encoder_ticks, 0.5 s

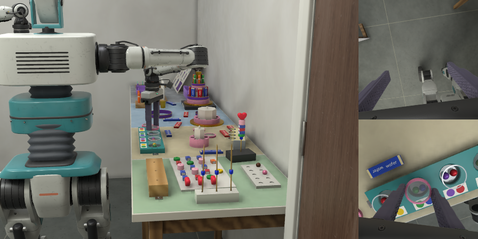R joints 86 79 -102 115 -97 76 -21, 372 -378 60, 0 1 -100, -86 52 0, 59. L joints 119 42 -95 106 -65 98 -115, 406 172 312, 0 0 -100, 0 -100 0, 128. Torso joints 379. Base. Camera -1486 -282 556, 96 -11 -24, -12 -99 0
3030,2943,886,3360,940,2910,1806,59,3406,2523,964,3253,1309,3160,740,128,379,0,0,2048

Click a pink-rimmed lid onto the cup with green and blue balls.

3027,2938,884,3360,933,2910,1814,70,3406,2522,964,3253,1309,3160,740,128,379,0,0,2048
